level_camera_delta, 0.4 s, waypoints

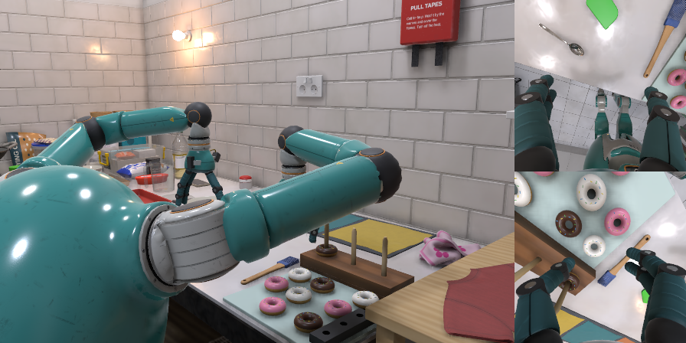R 82 360 1036, 0 100 2, -100 -1 8, 73, tips 0 -46 145, 12 45 146, -12 44 146. L -155 306 1163, 0 100 0, 82 0 -57, 126, tips 0 75 145, 12 -74 147, -12 -74 147. Base. Camera 1246, 0 19 98, 100 2 0

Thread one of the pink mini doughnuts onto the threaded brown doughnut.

R457557463500500501501t500500500i500500500m500500500 L500500500
